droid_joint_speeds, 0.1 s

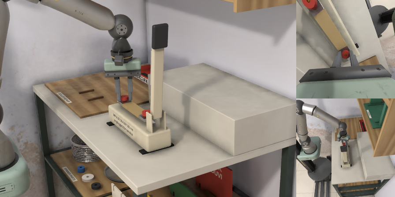R joints -14 11 -29 111 6 60 97, 460 -91 98, 0 0 -100, -91 42 0, 24. Torso joints 392. Base. Camera -122 -1436 645, 41 84 -36, 89 -46 -4

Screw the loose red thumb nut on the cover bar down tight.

[-0.08, 0.01, -0.08, 0.00, 0.02, 0.00, 0.72, 0.87, 0.000, 0.000, 0.000, 0.00]
